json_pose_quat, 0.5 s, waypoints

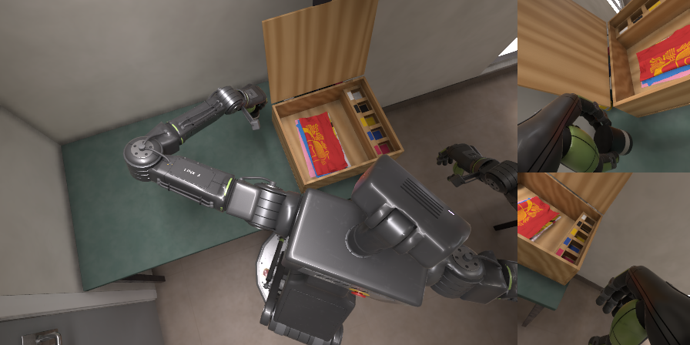R 391 -249 213, 0 0 -100, 86 51 0, 38, tips 8 6 124, 21 62 125, 4 57 125, -12 58 122, -28 59 109. L 412 394 177, 7 15 -99, -88 48 1, 34, tips 15 -21 124, 24 -70 126, 6 -70 125, -10 -43 56, -22 -41 51. Base. Camera -123 153 1194, 30 14 -95, 33 -94 -3
{"right": {"position": [0.391, -0.249, 0.213], "rotation": [0.000, -0.496, -0.868, 0.002], "gripper": 0.038, "thumb": [0.008, 0.006, 0.124], "index": [0.021, 0.062, 0.125], "middle": [0.004, 0.057, 0.125], "ring": [-0.012, 0.058, 0.122], "little": [-0.028, 0.059, 0.109]}, "left": {"position": [0.412, 0.394, 0.177], "rotation": [0.071, -0.509, 0.857, 0.047], "gripper": 0.034, "thumb": [0.015, -0.021, 0.124], "index": [0.024, -0.070, 0.126], "middle": [0.006, -0.070, 0.125], "ring": [-0.010, -0.043, 0.056], "little": [-0.022, -0.041, 0.051]}, "base": [0.000, 0.000, 0.000]}

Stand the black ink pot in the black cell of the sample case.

{"right": {"position": [0.391, -0.248, 0.214], "thumb": [0.009, 0.007, 0.124]}, "left": {"position": [0.407, 0.320, 0.192], "rotation": [0.064, -0.580, 0.810, 0.050], "gripper": 0.020, "thumb": [0.016, -0.035, 0.121], "index": [0.023, -0.061, 0.124], "middle": [0.006, -0.065, 0.124], "ring": [-0.011, -0.042, 0.056], "little": [-0.021, -0.041, 0.051]}}
